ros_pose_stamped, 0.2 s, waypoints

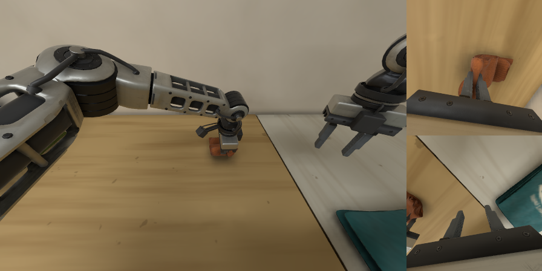R 370 -330 982, 0 0 -100, -48 -88 0, 48. L 479 -75 858, 23 0 -97, 97 2 23, 8. Base. Head 0 40. Camera 125 0 1226, 76 0 -65, 0 -100 0
right_pose: {position: {x: 0.3699, y: -0.3299, z: 0.9821}, orientation: {x: -0.969, y: 0.248, z: -0.001, w: 0.000}}
right_gripper: {position: 0.0478}
left_pose: {position: {x: 0.4793, y: -0.0753, z: 0.8581}, orientation: {x: 0.695, y: 0.710, z: 0.081, w: 0.080}}
left_gripper: {position: 0.0084}
base: {forward: 0.0000, left: 0.0000, turn_left: 0.000}
head: {pan: 0.000, tilt: 0.702}

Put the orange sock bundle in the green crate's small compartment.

left_pose: {position: {x: 0.4906, y: -0.0744, z: 0.8820}, orientation: {x: 0.697, y: 0.711, z: 0.063, w: 0.062}}
left_gripper: {position: 0.0052}
base: {forward: -0.0001, left: 0.0000, turn_left: 0.000}
